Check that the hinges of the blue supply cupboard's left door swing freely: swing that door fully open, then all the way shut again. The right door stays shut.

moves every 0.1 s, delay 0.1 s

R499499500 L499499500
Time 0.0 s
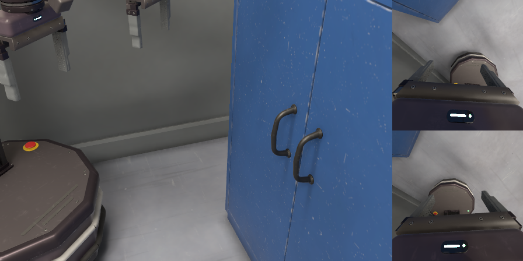C533 R432586417500600500456500410110e378494370 L473591483500600500456500410110e396521527

R499501500 L499501500
R500506501e501506501 L500506501e501506499
R499512501e501513501 L500512501e501513499
R499517501e501518500 L499517500e501519499
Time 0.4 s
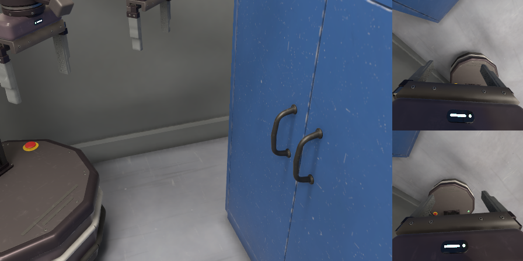C533 R432588417500600500456500410110e378495370 L473593483500600500456500410110e396522527

R500521500e501521500 L499521500e501521499
R500525500e500523502 L499525500e502521499
R499523500e500521501 L499523500e502520499
R499520500e501520500 L500520501e502520499
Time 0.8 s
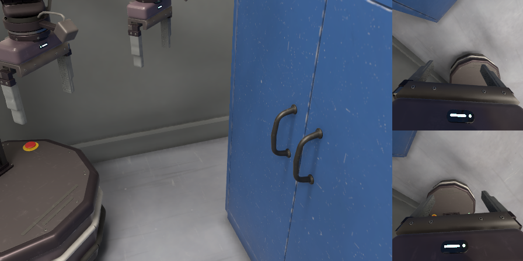C533 R432598417500600500456500410110e378504370 L473604483500600500456500410110e396530527

R500518500e501520500 L500518501e501520499
R499519501e501520500 L499519500e501520499
R499520501e501520500 L499520500e501520500
R500518500e501520500 L499519500e501520500
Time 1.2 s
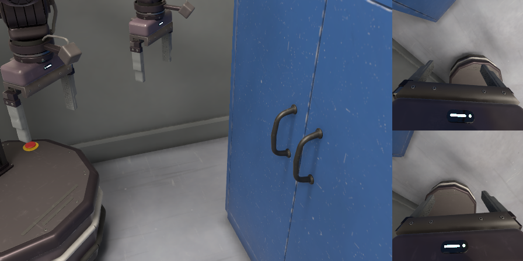C533 R432607417500600500456500410110e378513370 L473612483500600500456500410110e396539527

R500518500e500520500 L500519501e501520499
R499519500e500520500 L499519501e501520499
R499520500e501520500 L499519500e501520500
R499520500e501520500 L499519500e501520499
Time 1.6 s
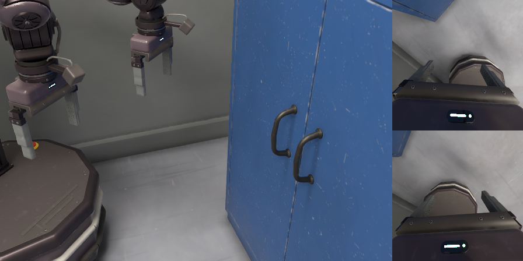C533 R432616417500600500456500410110e378522370 L473621483500600500456500410110e396548527

R500519501e501520501 L500519500e501520499
R499518501e501520500 L500518500e501520499
R499519500e501520500 L500519501e501521500
R499518500e501520500 L499518500e501521500
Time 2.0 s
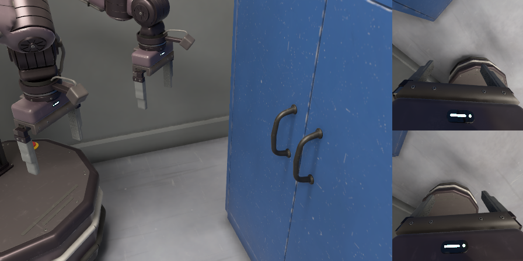C533 R432625417500600500456500410110e378531370 L473630483500600500456500410110e396557527

R500513500e501519499 L499514501e500520500
R500507500e501512499 L500507501e500513500
L500502500
hold
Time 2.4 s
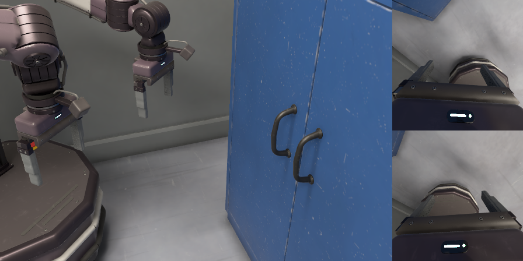C533 R432630417500600500456500410110e378538370 L473635483500600500456500410110e396565527

hold
hold
hold
L505495496499500496460
L513489491498500492460
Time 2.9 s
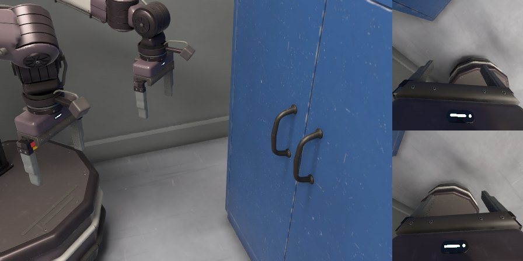C533 R432630417500600500456500410110e378538370 L474635483500600500456500410110e396565527

L519485487496500488460
L524482484495501485500
L525481482495501483500
L526481481495501483460
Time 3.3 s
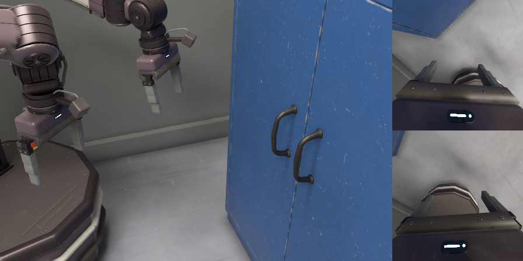C533 R432630417500600500456500410110e378538370 L483628477520598494455504411088e398565531

L526483481494501484460
L526484480493501484470
L525486480493501484500
L524488480493501484500
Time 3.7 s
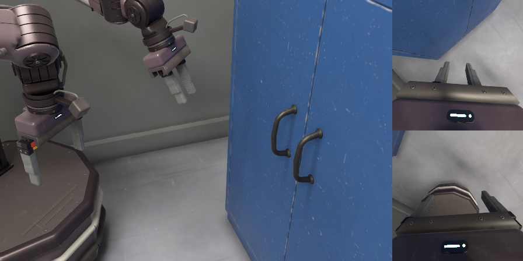C533 R432630417500600500456500410110e378538370 L495621468543589485456507411036e403565535

L524490480492501485500
L524492479492501485500
L523494478491501485500
L523495479490501485500
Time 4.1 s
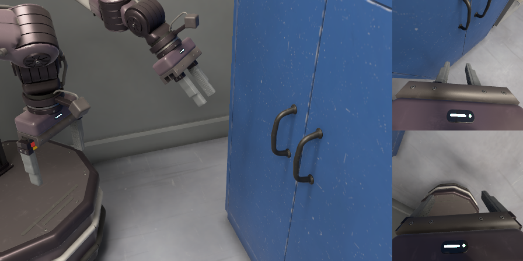C533 R432630417500600500456500410110e378538370 L506617458562574475456507411036e408565535

L522497478490501486500
L521498479491501486500
L519498482491500488500
L515499484492500490500
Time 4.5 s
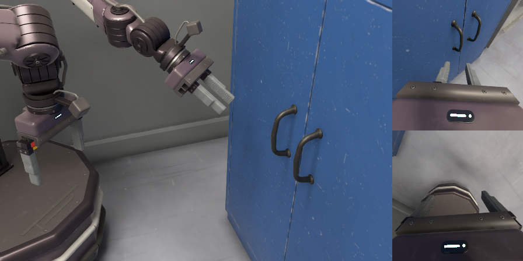C533 R432630417500600500456500410110e378538370 L516616449576555464456503410036e411565530

L511499488494500492500
L508499492496500495500
L503500496498500497500
hold
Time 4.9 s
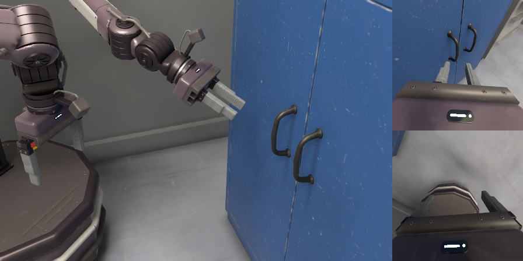C533 R432630417500600500456500410110e378538370 L521616444581544460456500410036e414565525

hold
L500499501
hold
hold
L500499501
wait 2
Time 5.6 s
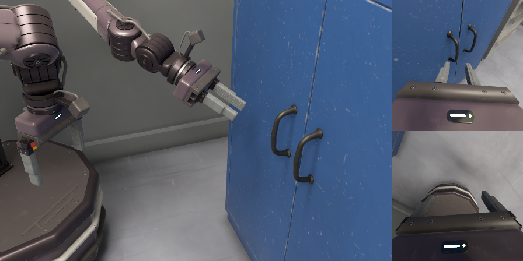C533 R432630417500600500456500410110e378538370 L521616444581543460456500410036e414565525

hold
L511505495
L524512489500501501500
L530516486
L530517486
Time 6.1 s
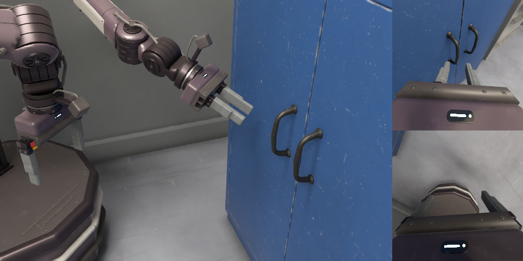C533 R432630417500600500456500410110e378538370 L526619441581544460455500410036e419564520

L526514488
L521511490500500500464
L515508493
L510505495
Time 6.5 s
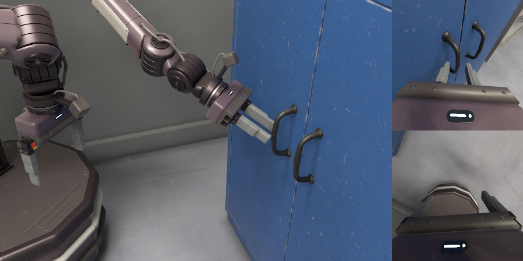C533 R432630417500600500456500410110e378538370 L538626435580544460455500411036e432558507

L504502498
hold
L499499501
hold
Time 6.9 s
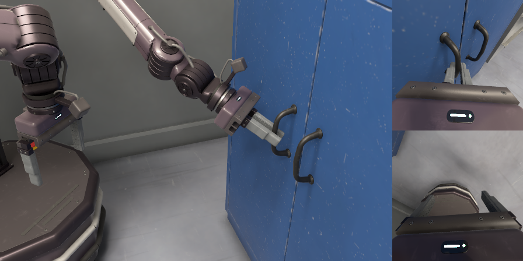C533 R432630417500600500456500410110e378538370 L541628434580544460455500411012e436555503

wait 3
L498499501
hold
hold
L495499500500501500500
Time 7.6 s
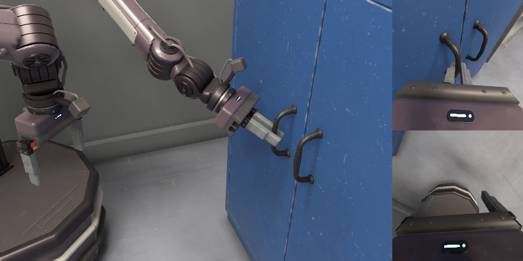C533 R432630417500600500456500410110e378538370 L541628434580544460455500411012e436555503

L490499499500503500500
L483499498500505500500
L476499497500508500500
L467499497500511500500
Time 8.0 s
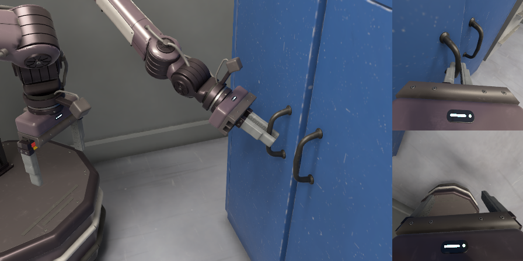C533 R432630417500600500456500410110e378538370 L537628433578544456450500413012e434557506

L461499498499513500500
L454499500499516500500
L450499503500518500500
L450499506500518500500
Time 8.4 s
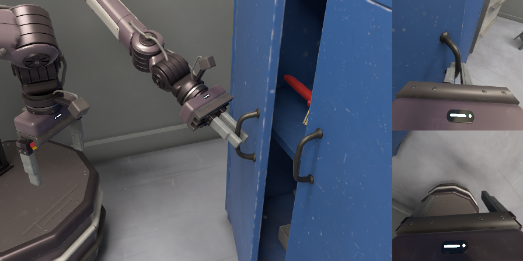C533 R431630417500600500456500410110e378538370 L519627432566544439432500426012e425562520

L451499509500518500500e491498540
L451499513500518500500e494494541
L451499516500518500500
L453499520500519500500
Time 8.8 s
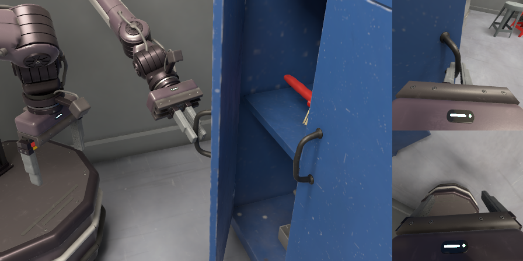C533 R432630417500600500456500410110e378538370 L497627437547544423415500448012e420562538

L454499523500519500500
L456499526500518500500
L458499528500518500500
L460499531500519500500
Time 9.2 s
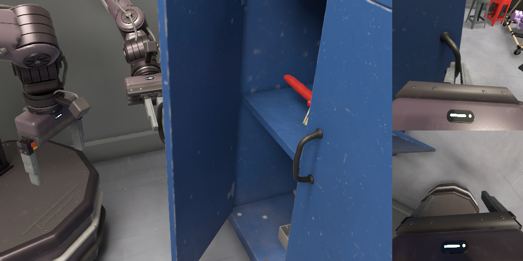C533 R432630417500600500456500410110e378538370 L477627447523544413403500474012e419557555

L462499534500519500500
L464499537500519500500
L467499539500519500500
L470499541500518500500
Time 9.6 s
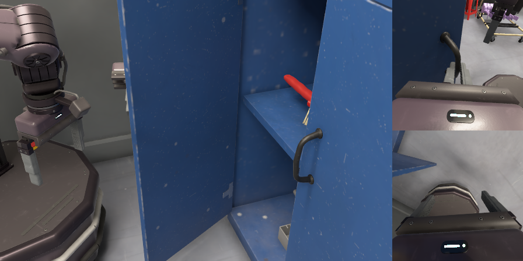C533 R432630417500600500456500410110e378538370 L461627463498544410400500503012e423548567

L473499542500518500500
L476499544500519500500
L478499546500519500500
L481500547500519500500
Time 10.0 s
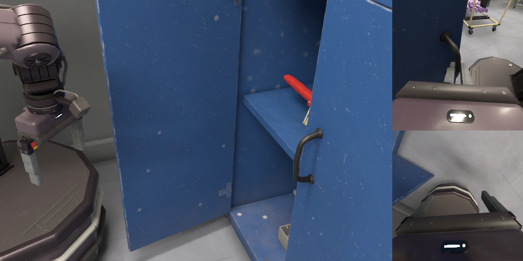C533 R432630417500600500456500410110e378538370 L450627482473544414405500530012e429539574

L484500547501518500500
L489499542501516500500
L492499534501513500500
L494499525500510501500
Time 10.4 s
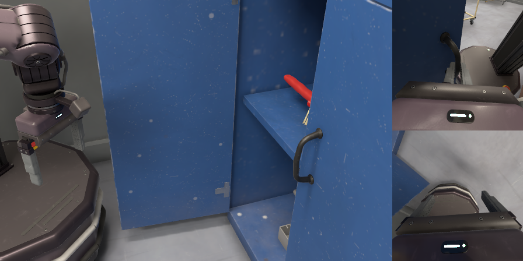C533 R432630417500600500456500410110e378538370 L445627502452544424415500553012e439532575

L495499518500507501500
L496499509501504500500
hold
L496499500500501500500
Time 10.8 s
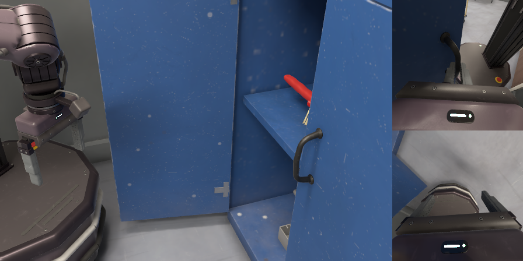C533 R432630417500600500456500410110e378538370 L445627509446544428420500560012e443531572

hold
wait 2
L496499501500501500500
L496499504500502500500
L496499505500503500500
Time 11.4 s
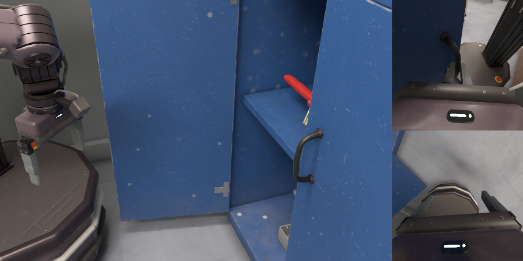C533 R432630417500600500456500410110e378538370 L445627509445544429421500561012e443531572

L496499505500503500500
L496499505500503500500
L496500505500503500500
L496500505
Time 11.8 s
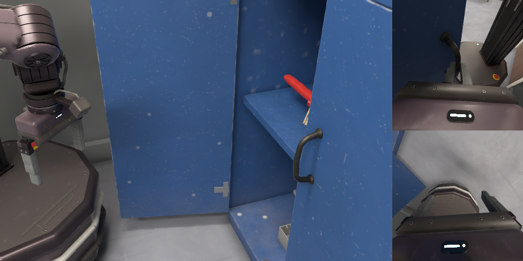C533 R432630417500600500456500410110e378538370 L445627512443544431423500564012e445531571

L496499505500503500500
L496499505500503500500
L496500508500503500500
L496500510501503500500
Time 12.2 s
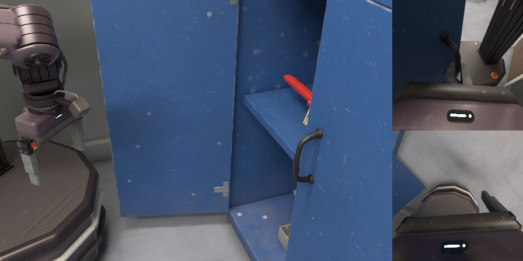C533 R432630417500600500456500410110e378538370 L445627513441544432425500566012e446531570

R499499500 L499499500500499500500
hold
hold
hold
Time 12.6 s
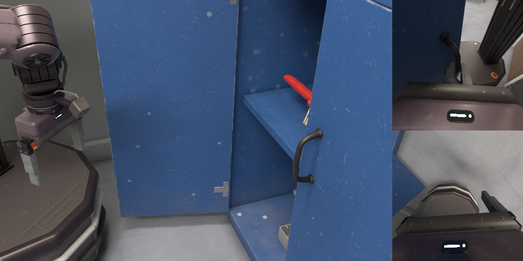C533 R432630417500600500456500410110e378538370 L445627513441543432425500566012e446531569

R499500500
L499499501
L498499497500499499500
L497500487501495499500
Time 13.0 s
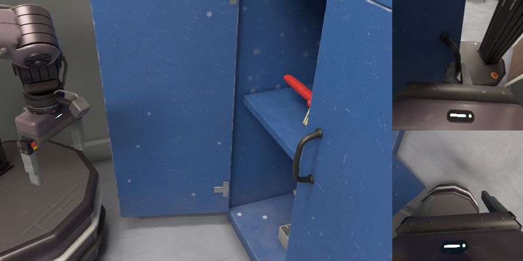C533 R432630417500600500456500410110e378538370 L445627513441543432425500566012e446531569

L497501473501490500500
L499501461500486500500
L503501454500484499500
L507501451500483499500
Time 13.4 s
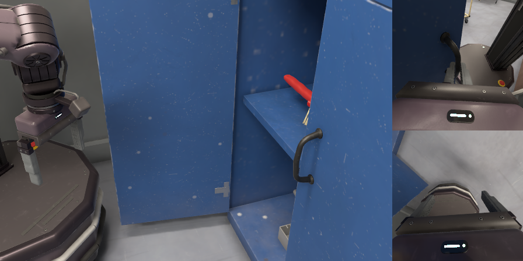C533 R432630417500600500456500410110e378538370 L445627502451544425416500554012e440532574

L510500451500482499500
R500499499 L514500452500482500500
L517500453500482500500
L521500455500482499500
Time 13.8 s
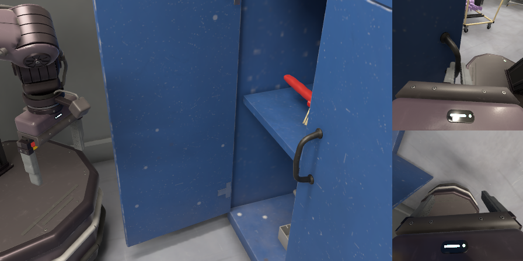C533 R432630417500600500456500410110e378538370 L451627481473544414405500530012e430538575

L524501457500482499500
L527501458500482499500
L530501460500482499500
L532501463500482500500
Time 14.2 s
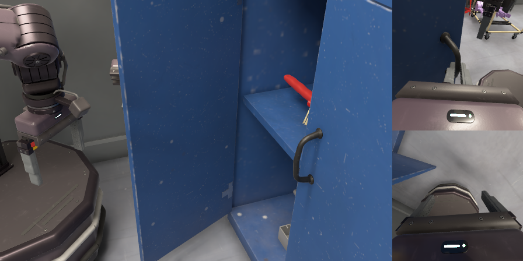C533 R432630417500600500456500410110e378538370 L461627462498544410400500502012e424547568

L535501466500482500500
L538501468500482499500
L540501471500482499500
L542501474500482500500
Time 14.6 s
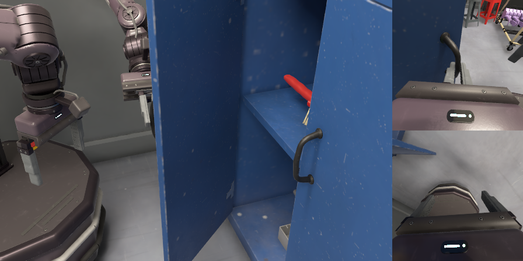C533 R432630417500600500456500410110e378538370 L477627447522544413403500475012e420556556

L543501477501481500500
L545501481501482500500
L546500484500482500500
L548500487501482500500
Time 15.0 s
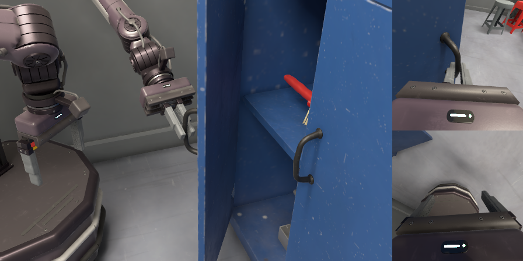C533 R432630417500600500456500410110e378538370 L496627437545544423414500449012e420562541

L548500491501482500500
L549500494501482500500
L547500497501482500500
L542500501501484500500
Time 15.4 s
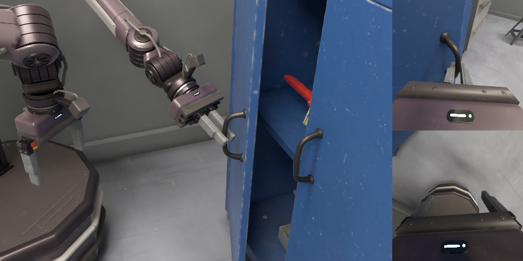C533 R432630417500600500456500410110e378538370 L518627432565544438431500428012e424563523

L536500502500487500500
L529500503500489500500
L521500503501491500500
L514500503501494501500
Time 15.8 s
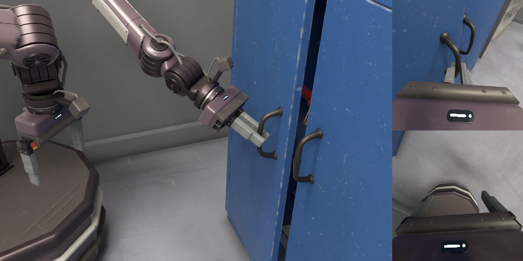C533 R432630417500600500456500410110e378538370 L535627433577544453448500415012e432559509

L510500502501496501500
L505500502501497501500
L502500501500498500500
L502500501500498500500
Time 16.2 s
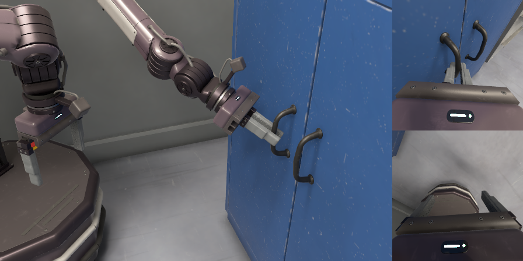C533 R432630417500600500456500410110e378538370 L541627434580544459455500411012e436555503

L500500500
hold
hold
L499499501500500500500
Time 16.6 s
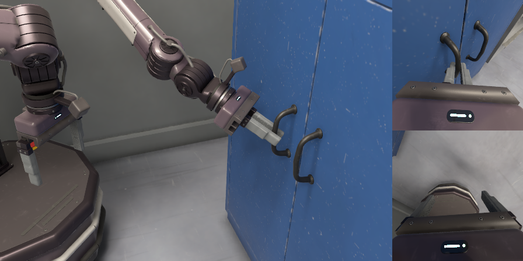C533 R432630417500600500456500410110e378538370 L541627434581544460456500410012e436555502

hold
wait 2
L500499500500500500515
hold
hold
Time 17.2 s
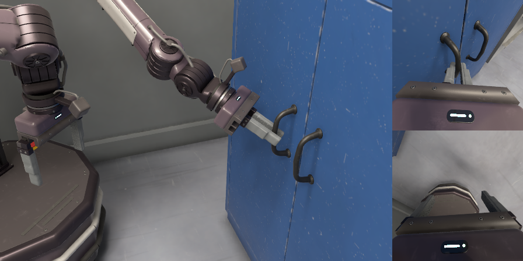C533 R432630417500600500456500410110e378538370 L541627434581544460456500410012e436555502

hold
hold
L499498501
L497498502500500500540
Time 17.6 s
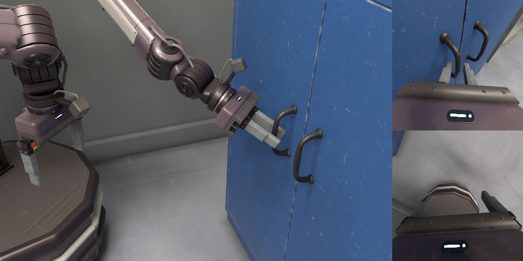C533 R432630417500600500456500410110e378538370 L541627434581544460456500410027e436555502

L492496504500500500540
L485492506500500500540
L474488510500500500540
L465484512500500500540
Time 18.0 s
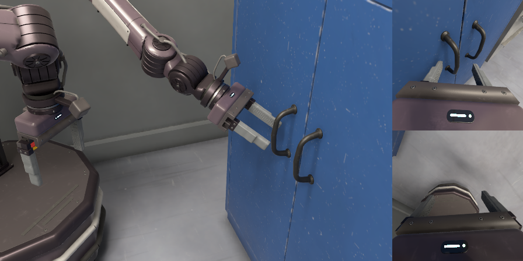C533 R432630417500600500456500410110e378538370 L537625436580545460456500410077e432558507

L458483511
L456484508500500499500
L458485507
L462487505
